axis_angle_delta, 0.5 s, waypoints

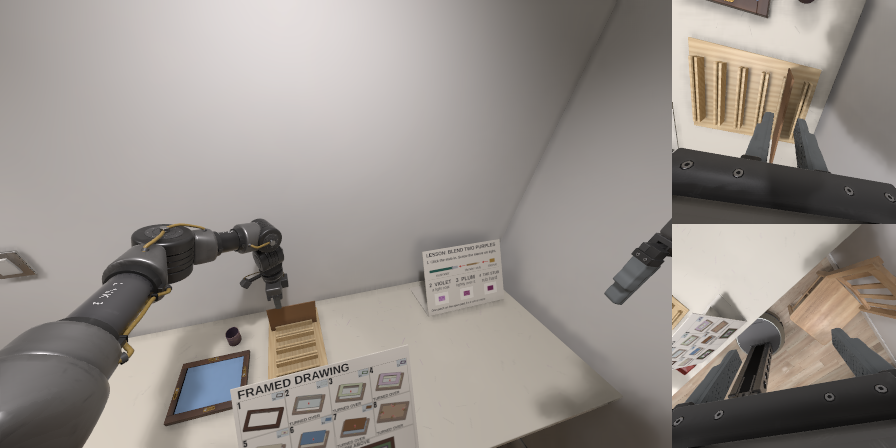R 452 -379 564, 0 0 -100, 0 -100 0, 110. L 596 350 169, 0 0 -100, 88 47 0, 26. Base. Head 14 32. Camera 137 22 822, 82 21 -53, 25 -97 0

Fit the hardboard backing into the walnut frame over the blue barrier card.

right position: 0.0 0.0 0.0
left position: 0.1 0.2 -3.6; rotation: 0.69 0.30 0.66 0.8
base: 0.0 0.0 0.0
